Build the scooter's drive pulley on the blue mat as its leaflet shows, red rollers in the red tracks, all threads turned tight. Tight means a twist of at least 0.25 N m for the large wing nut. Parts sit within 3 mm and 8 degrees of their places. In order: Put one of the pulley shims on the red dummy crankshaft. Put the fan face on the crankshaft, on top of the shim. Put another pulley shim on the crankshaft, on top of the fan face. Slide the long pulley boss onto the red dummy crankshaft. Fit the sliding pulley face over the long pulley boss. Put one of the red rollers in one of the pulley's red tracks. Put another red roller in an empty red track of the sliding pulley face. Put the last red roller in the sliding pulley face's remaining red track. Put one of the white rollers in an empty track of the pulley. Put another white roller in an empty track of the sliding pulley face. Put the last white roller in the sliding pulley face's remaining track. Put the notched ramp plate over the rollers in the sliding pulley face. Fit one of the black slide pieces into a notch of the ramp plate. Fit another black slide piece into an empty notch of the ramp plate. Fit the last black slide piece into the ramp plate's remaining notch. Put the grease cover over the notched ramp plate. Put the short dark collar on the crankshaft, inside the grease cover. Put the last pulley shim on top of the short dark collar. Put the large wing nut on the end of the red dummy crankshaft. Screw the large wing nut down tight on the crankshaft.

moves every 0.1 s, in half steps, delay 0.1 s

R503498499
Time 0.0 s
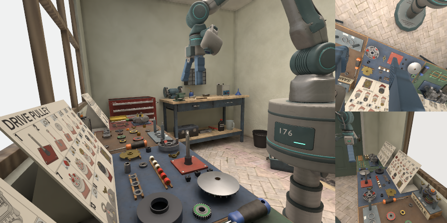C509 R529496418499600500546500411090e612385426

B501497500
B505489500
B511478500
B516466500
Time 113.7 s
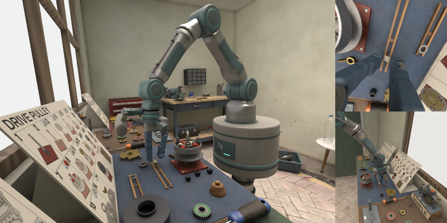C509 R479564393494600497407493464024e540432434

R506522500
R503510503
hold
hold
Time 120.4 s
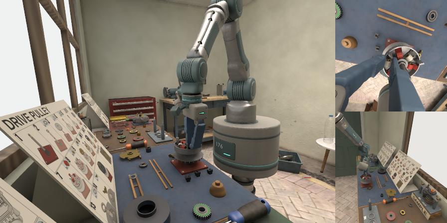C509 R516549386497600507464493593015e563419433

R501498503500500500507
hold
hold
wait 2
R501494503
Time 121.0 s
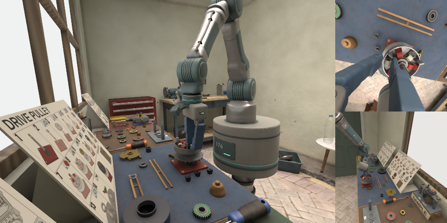C509 R516549386497600507464493593022e563419433

R501486503
R502480501
R503478499
R503488499
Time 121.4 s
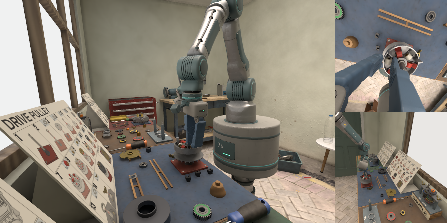C509 R517546385498600507464493593022e564418434

R503502499
R503512499
R501512498
R500508504
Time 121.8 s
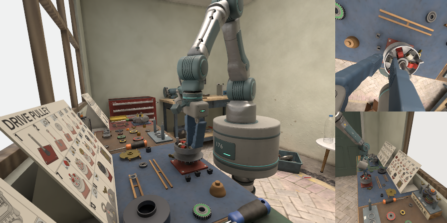C509 R517548385498600507464493593022e564418433

R498502510
R499496513
R499488508
R500472504
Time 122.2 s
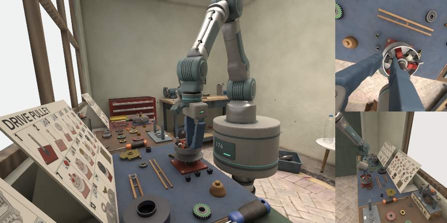C509 R516548386497600507464493593022e563419433

R502448501
R503434503
R505428509
R511434522
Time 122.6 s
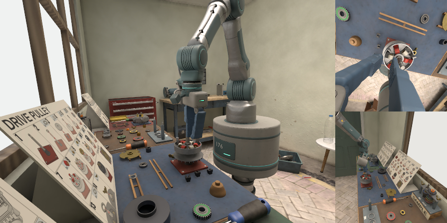C509 R517538386497600507464493593022e567416437

R521446539
R526462547
R524474542
R515484528
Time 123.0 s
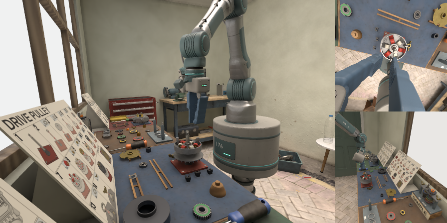C509 R521528394497600506464493593022e575410448

hold
hold
hold
hold
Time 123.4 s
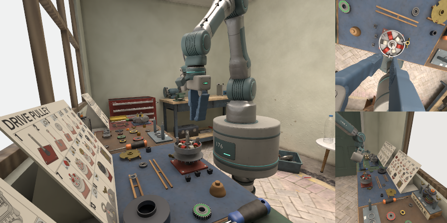C509 R521527395497600507464493593022e576409449

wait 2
R477506510500512500540
R449516518502528501540
R416530526506550500540
R397536529510568502538
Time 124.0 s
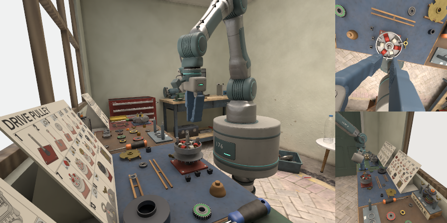C509 R517529397498600508472492596026e573411447

R388540532510582502500
R387540533511590500500
R389540534512592498500
R391540533512592496500
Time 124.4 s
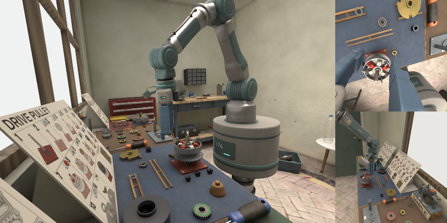C509 R495537402505599514525485596064e555420441

R392540531510590496500
R393540529509584495500
R402536527506570496500
R419530523503554497500
